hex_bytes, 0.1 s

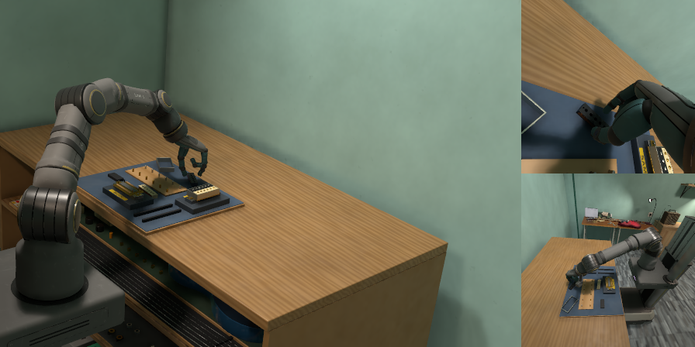R -100 807 1907, 0 100 0, 97 0 25, 16, tips 13 19 104, 13 58 105, 5 36 62. Base. Camera 843, 4 38 92, 100 -10 0

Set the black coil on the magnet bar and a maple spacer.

807804814800800800E8E7E77048507CD8F884C80080D81C800800800
